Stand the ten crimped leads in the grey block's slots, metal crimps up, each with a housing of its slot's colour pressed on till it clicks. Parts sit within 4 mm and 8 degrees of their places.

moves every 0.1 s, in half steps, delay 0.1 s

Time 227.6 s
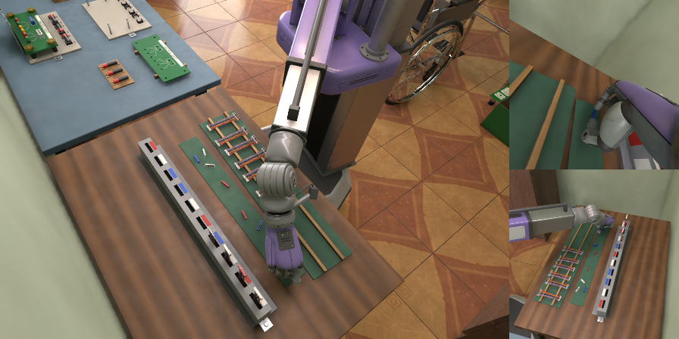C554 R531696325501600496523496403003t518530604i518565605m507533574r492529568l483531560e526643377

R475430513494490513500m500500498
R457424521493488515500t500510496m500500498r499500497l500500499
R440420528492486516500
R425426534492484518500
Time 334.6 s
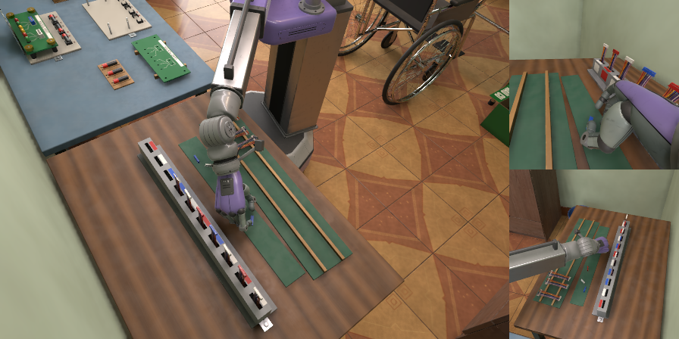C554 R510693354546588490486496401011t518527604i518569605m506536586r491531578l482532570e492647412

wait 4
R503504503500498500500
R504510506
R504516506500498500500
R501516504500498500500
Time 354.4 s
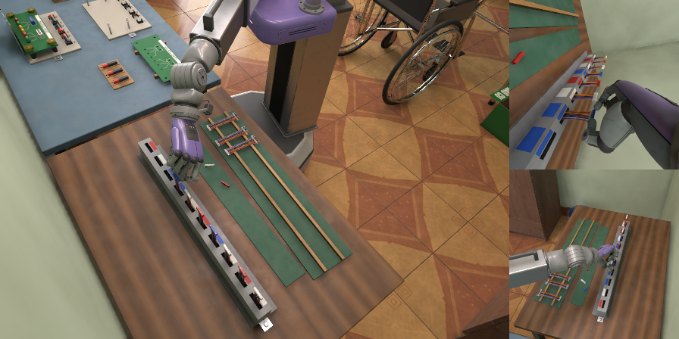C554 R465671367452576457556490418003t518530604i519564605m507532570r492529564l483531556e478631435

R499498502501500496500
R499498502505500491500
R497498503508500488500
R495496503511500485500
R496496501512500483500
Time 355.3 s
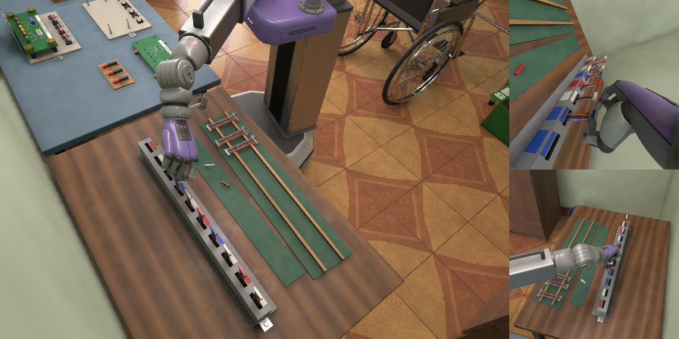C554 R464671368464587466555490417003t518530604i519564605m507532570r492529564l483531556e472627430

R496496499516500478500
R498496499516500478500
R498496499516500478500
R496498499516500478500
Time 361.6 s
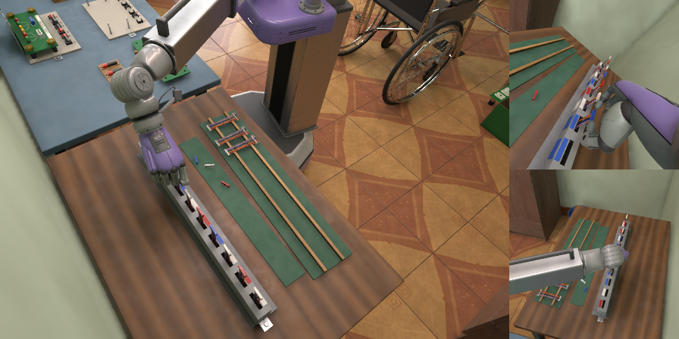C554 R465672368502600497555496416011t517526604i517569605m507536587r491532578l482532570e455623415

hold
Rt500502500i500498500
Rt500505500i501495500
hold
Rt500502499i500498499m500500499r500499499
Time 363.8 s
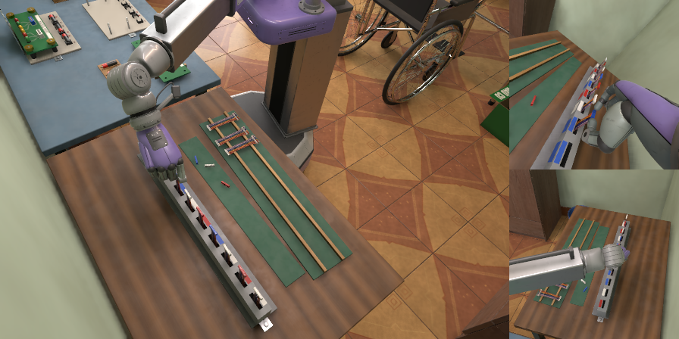C554 R465669368506600497552494415003t518531604i518565605m507532571r492529565l483531557e454621415

R499506502
R501514503
R501516503
R501510503t500507498i501493497m500500499l501500500
R499504502t500502499i500498499m500500499r500500499l501500500
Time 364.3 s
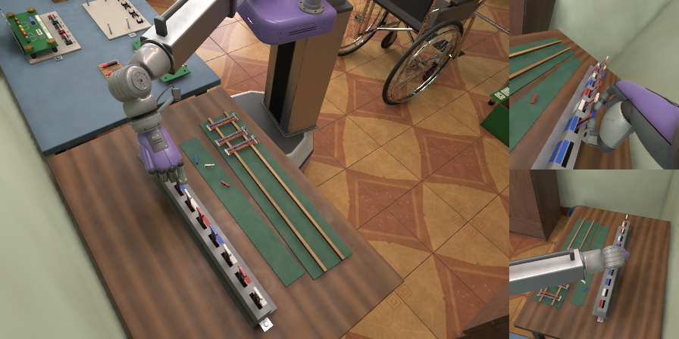C554 R465672368506600497552494415003t518531604i518565605m507532571r492529565l483531557e454623415

Rt500499500i500501500m500500501r500500501l500500501
Rm500500501r500500501l500500501
Rt500498500i500501500r499500500
Rt500498500i500502500m500501506r500500503l500500505
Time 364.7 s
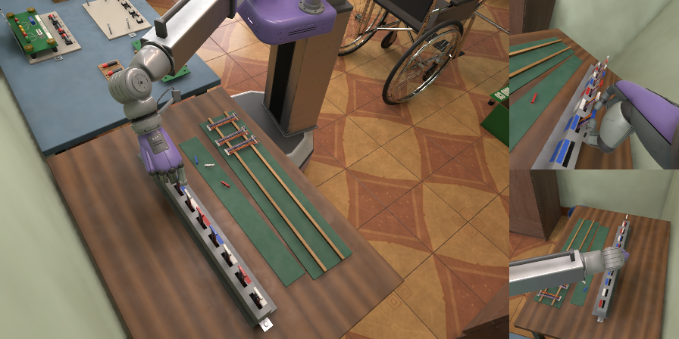C554 R465673368506600497552494415004t517530604i518566605m507532571r492529565l483531557e454624415

Rt500498500m500502509r500500505
Rm500502509r499502509l500501509
Rm499503508
Rm499502507r499502505l500501505
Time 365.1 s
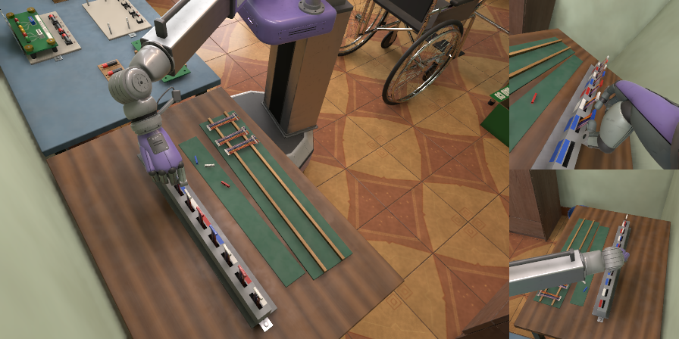C554 R465673368506600497552494415008t517528604i518567605m507534579r492529571l483531563e454624415

Rr500501503
Rl500501502
Rl500501502
Rm500501501l500501502
R501492503l500500502
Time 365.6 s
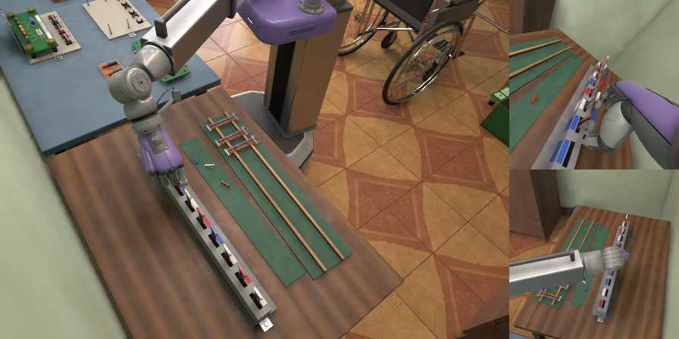C554 R465672368506600497552494415009t517527604i518568605m506536586r492531578l482532569e454624415

R501484503
R507478511501500498500t500502500
R518480523504500495500i500498499m500499499r500500498l501500500
R530486544507500492500t500501500i500499500m500500501r499500500l500500501
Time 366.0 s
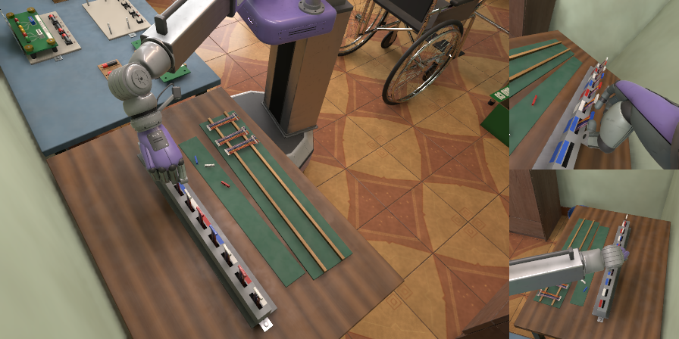C554 R465670369506600497552494415009t517528604i518568605m506537586r492531578l482532570e454622415

R540496562510498489500i500499500m500500501r499500500
R547508579511498487500t500501500i500499500m500499498r500499498l500500499
R552518591511498485500t500501500i499500500m500501500r501500500l500501501
R551528599513498485500i500498499m500500499r500500498l501500500
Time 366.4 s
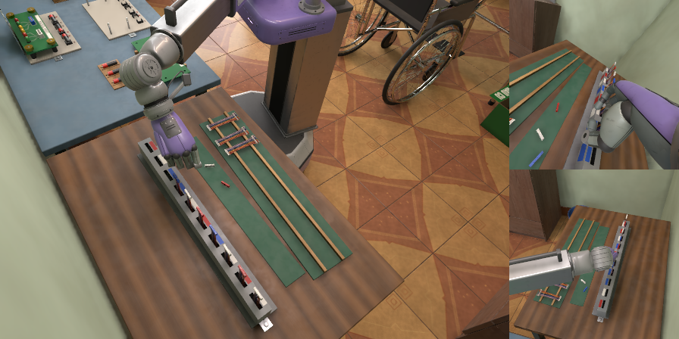C554 R472670379513599502552495415007t517529604i518566605m506536586r491531578l482532570e458622423

R552534602513496487500i500499500m500501501r500500501l500500501
R551538601511496487500t500501500i500498500m500499500r500500499l501500500
R549540599511498487500i500499500m500499498r500499497l501500499
R543542592511498487500m500500501r500501500l500501501
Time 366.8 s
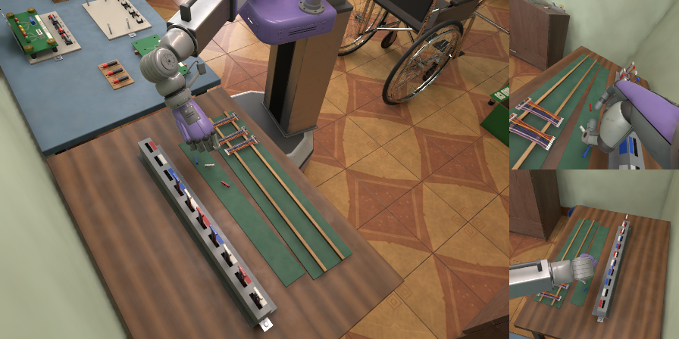C554 R484677401522597511554497416005t517530604i518565605m506536586r491531578l482532570e464628438

R539540580512496489500r500500501
R530540567510496489500
R524538554510498489500
R518536542510498489500
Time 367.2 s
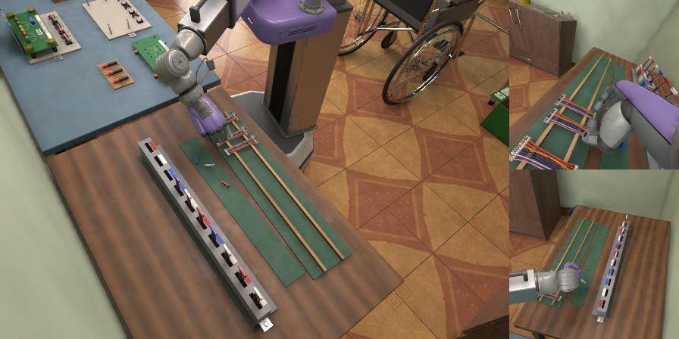C554 R491684414528594517555499416004t517531604i518565605m506536587r491531578l481533570e468636450

R512532527509498491500
R506522515507498492500
hold
R499502502
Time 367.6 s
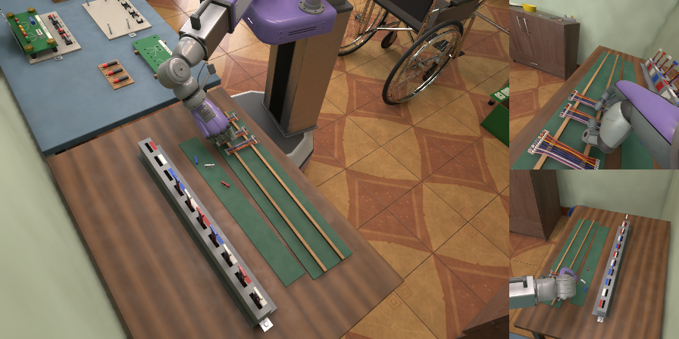C554 R494691420535591523556500417004t517531604i518565605m506536587r491531579l481533570e468642453

hold
hold
R499498502
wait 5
R499510502
R499522502
R499526502
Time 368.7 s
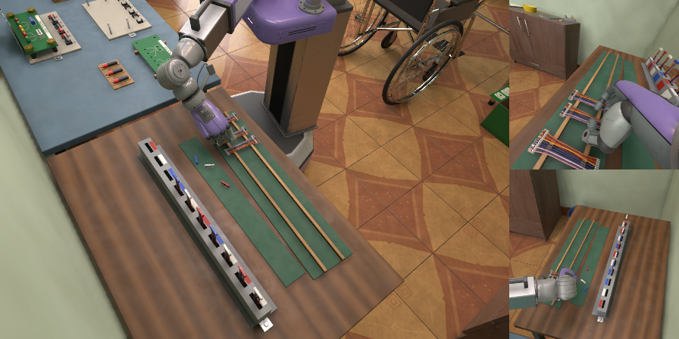C554 R493692420535591523556500417004t517531604i518565605m506536587r491531579l481533570e468643453

R501520503
R501512503
R501506503
hold
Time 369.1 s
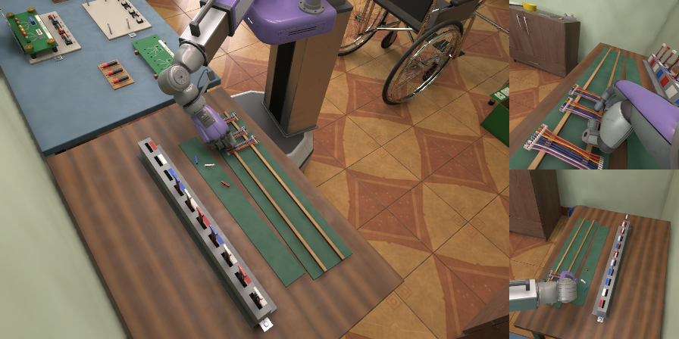C554 R494696421535591523556500417004t517531604i518565605m506536587r491531579l481533570e468647453

hold
Rt500503500i500497500
Rt500505500i500496500
Ri501495499
Rt500499500i500499500
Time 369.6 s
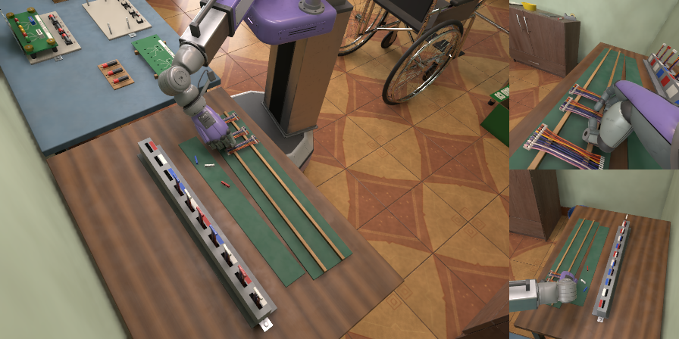C554 R494697421535591523556500417002t517532604i518563605m506536587r491531579l481533570e468648453

Rt500499499i500499500m500500498r500500497l501499499
Rt500501498i500499499m500499497r500499496l501499497
Rt500501499i500498499m500499496r500499496
Rr500499497l501500498
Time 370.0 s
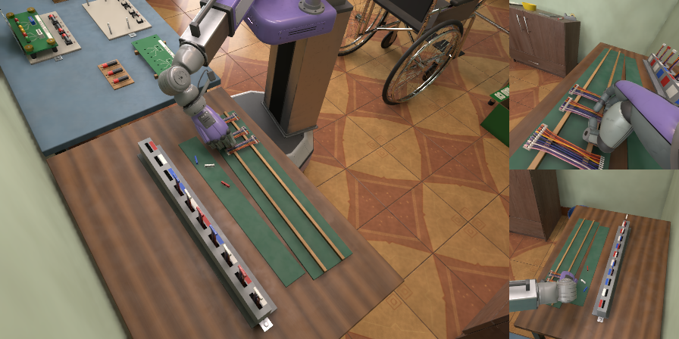C554 R494696421535591523556500417001t517533604i518561604m506536585r492531577l482532569e468647453

Rm500499498r500500497
Rl501500499
hold
R499498502m500500499
R500488500
R498476499499500502500
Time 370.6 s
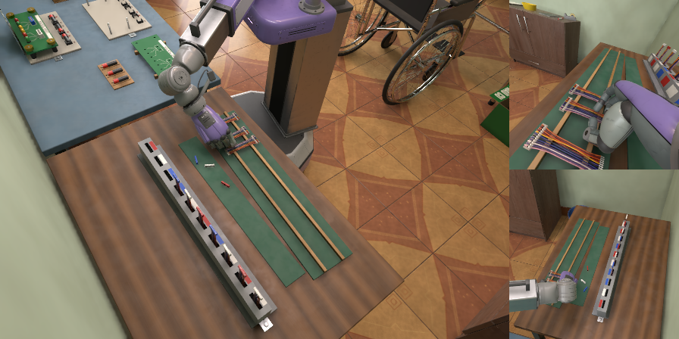C554 R494696421535591523556500417000t517533604i518561604m507534582r492531573l482532566e468647453

R499458497494500511500
R497446497487498521500
R494438492480498529500
R490438486478496533500
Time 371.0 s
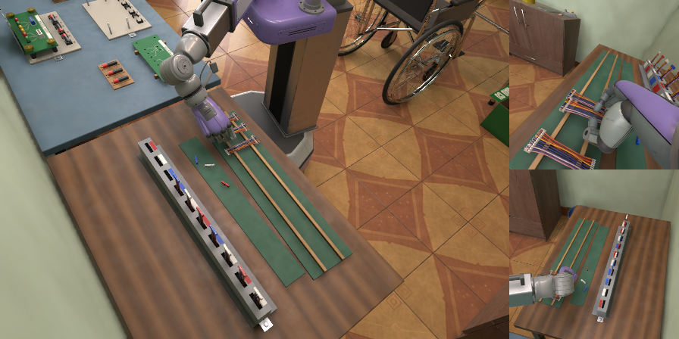C554 R493689419527595519556500417000t517533604i518561604m507535581r492531573l482532566e470640454

R486442478476496534500
R482446473476496534500
R477452469476498534500
R473456466476498534500
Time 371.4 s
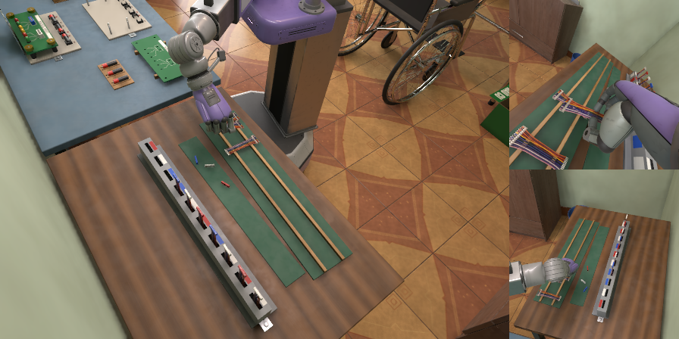C554 R489678414504600504558501419000t517533604i518561604m507535581r492531573l482532566e476628456

R470460463476498534500
R468464462476496534500
R467470459476496534500
R466474457474496533500
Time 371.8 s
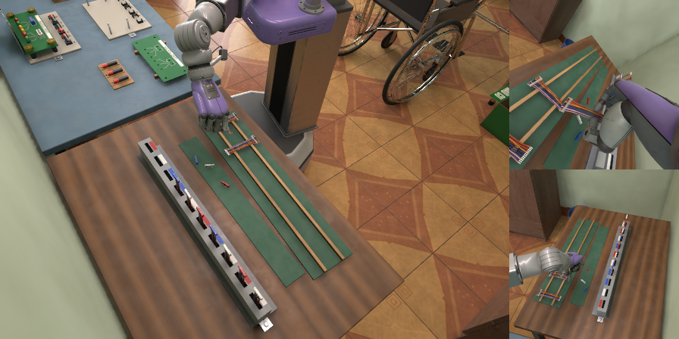C554 R483671407485598490559501419000t517533604i518561604m507535581r492531573l482532566e480621456

R464478456474498533500
R461482458474498533500
R460486455474498533500
R458490454474496533500
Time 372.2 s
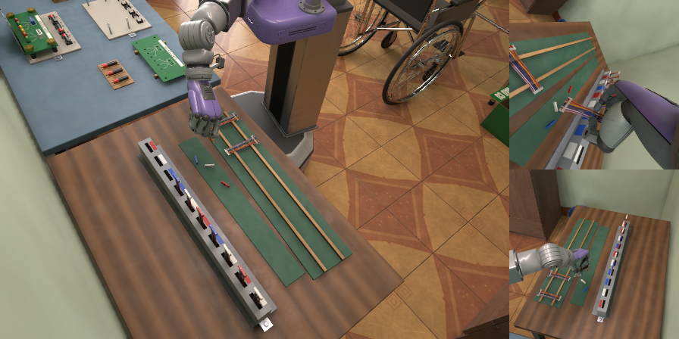C554 R474667397462588472561501420000t517533604i518561604m507535581r492531573l482532566e482620455

R458496456474496533500
R459500459474498533500
R460504461474498533500
R460508461474498533500
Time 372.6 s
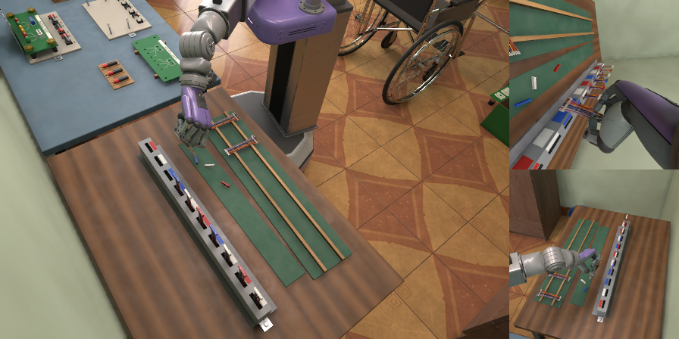C554 R466665387445572458562502421000t517533604i518561604m507535581r492531573l482532566e482625453

R461512466473496531500
R464514469473498529500
R471514480479498525500
R479512487485498520500
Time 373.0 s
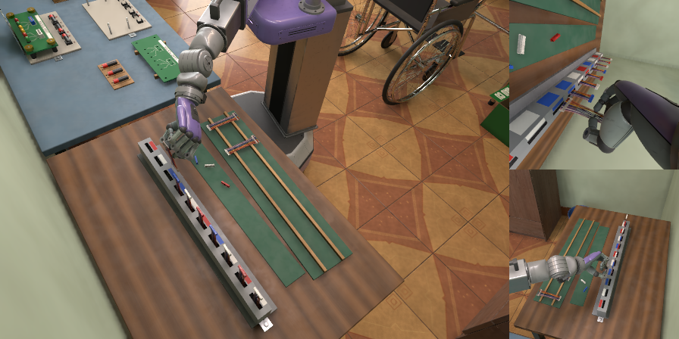C554 R459667381434554447563501422000t517533604i518561604m507535581r492531573l482532566e481634451

R487506494490500511500
hold
hold
hold
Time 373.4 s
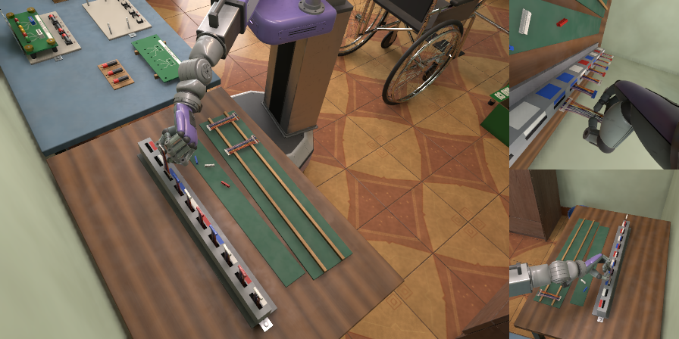C554 R456668378430543444563501422000t517533604i518561604m507535581r492531573l482531566e480639451

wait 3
R499504502500504500500
R499508502498506499500
R499512502498506499500
R499512502
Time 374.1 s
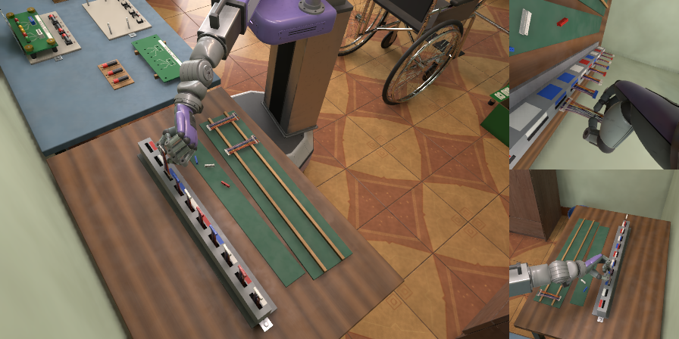C554 R456669378429543445561501421000t517533604i518561604m507535581r492531573l482531566e481640451

R499510502
R501508503
R501504503
hold
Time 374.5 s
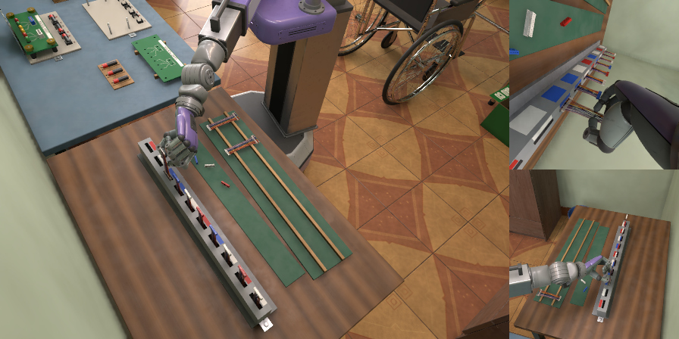C554 R456671378428543446560500420000t517533604i518561604m507535581r492531573l482531566e481642451

hold
R499498502
hold
R499504502
R499514502
R499526502
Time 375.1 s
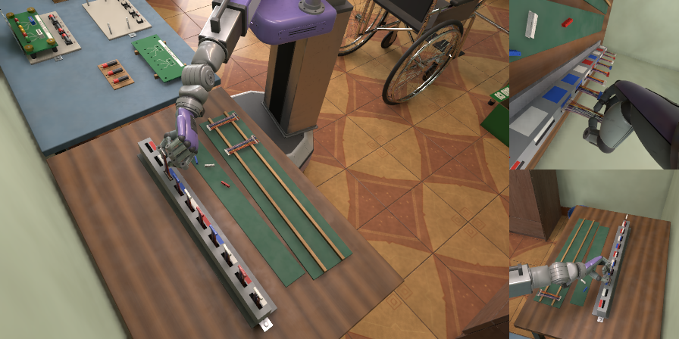C554 R456672378428543446560500420000t517533604i518561604m507535581r492531573l482531566e481642451

R499532502
R501534503497500501500
R501532503497500503500
R501524504
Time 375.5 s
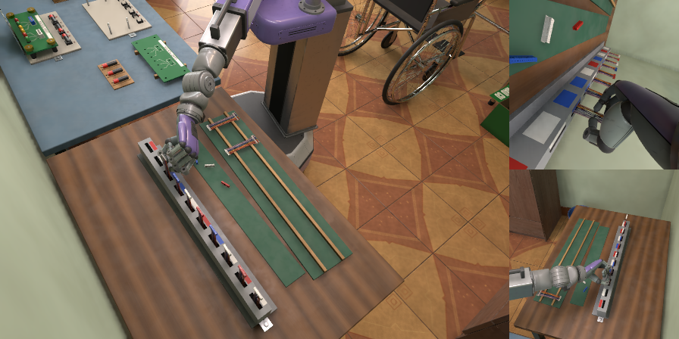C554 R456678378428543446560500420000t517533604i518561604m507535581r492531573l482531566e481648450

R501514504499500502500
R501506503i500499500
Ri500499500r500500501
R499500502t500499500i500501500r500500501
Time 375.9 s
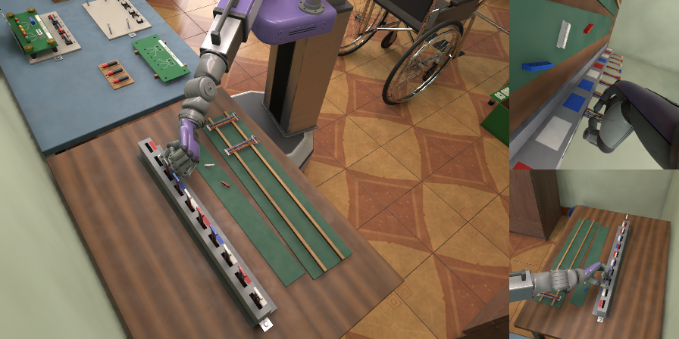C554 R456682379427541445560500420000t517533604i518561604m507535581r492531573l482531566e482651451

Rr500500499
Rt500498500i500502500r500500499
Rt500496500i499505500m500501502r500500501l500500502
Rt500495500i499506501m500501503r500500502
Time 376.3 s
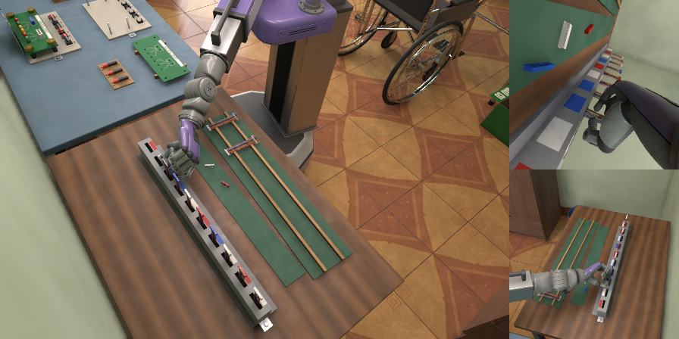C554 R456682379427541445560500420001t517532604i518562605m507535581r492531574l482531566e482652451

Rm500501503r499501503l500501502
Rm500501503l500501502
Rl500501502
Rm500501502r500500501
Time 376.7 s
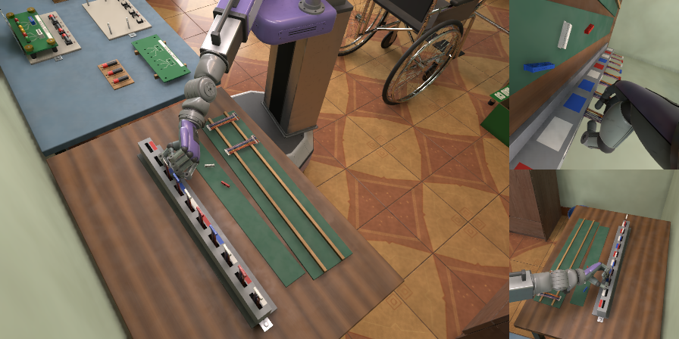C554 R456682379427541445560500420009t517527604i518568605m507536584r491531577l482532568e482651451

hold
Rl500500501
hold
hold
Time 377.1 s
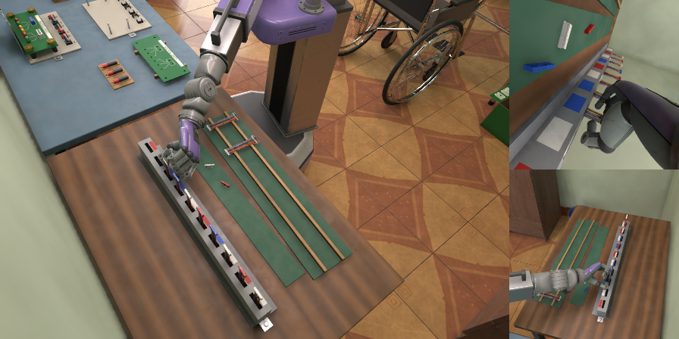C554 R456682379427541445560500420010t517527604i517568606m507537586r491531578l482532570e482651451

R508494509l501500501
R518492516
R528488522504502493500
R530488525510506484500
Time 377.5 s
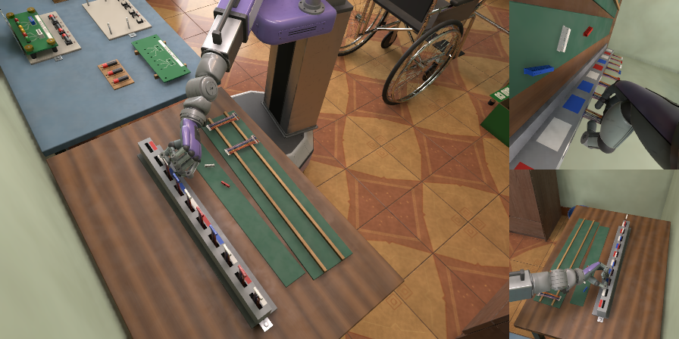C554 R457681380427541445560500420010t517527604i517568606m507537586r491531578l482532570e483651452

R527488528516510476500
R526492530521512469500
R523494531522514467500
R521498530520514465500
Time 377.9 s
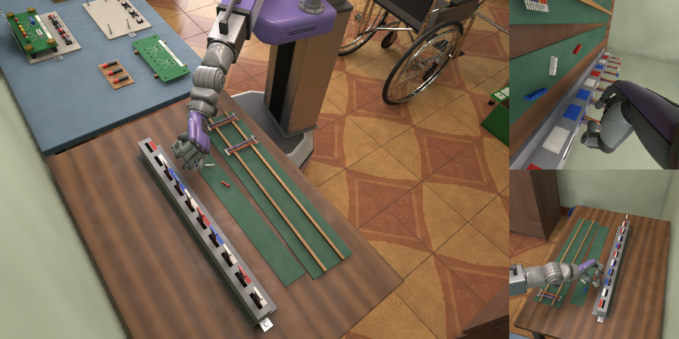C554 R463680384430553452557500418010t517527604i517568606m507537586r491531578l482532570e487644454

R518500529518514464500
R515504530518512464500
R513508530518512464500
R511512529516512463500
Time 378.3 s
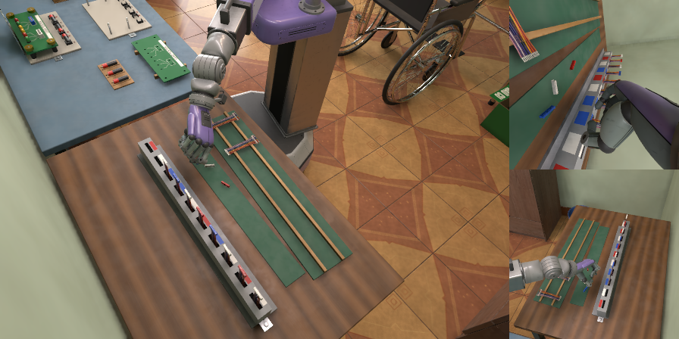C554 R467681391443576468548499412010t517527604i517568606m507537586r491531578l482532570e487638454

R508514526516514463500
R506516525515514461500
R503516522515514463500
R504518520513514462500
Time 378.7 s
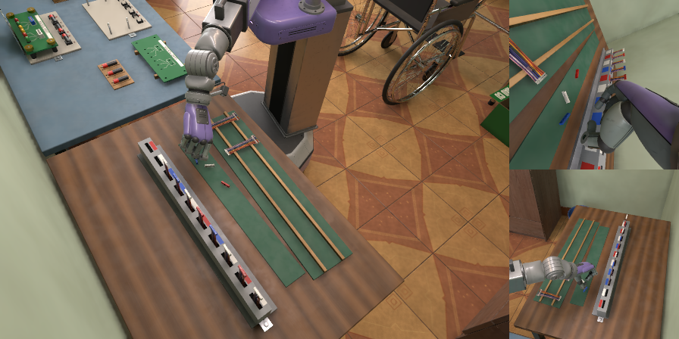C554 R470685396461590481540498408010t517527604i517568606m507537586r491531578l482532570e483635454

R501520517513514462500
R499522515511514461500
R497522509511512461500
R496522507510512465500
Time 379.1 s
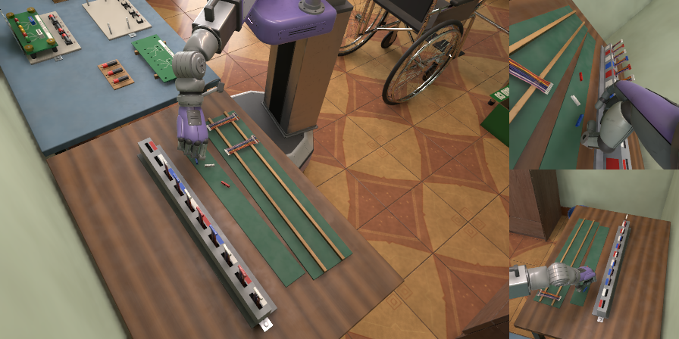C554 R471689400484598491530496405010t517527604i517568606m507537586r491531578l482532570e476637453

R497514503506508477500
hold
hold
hold
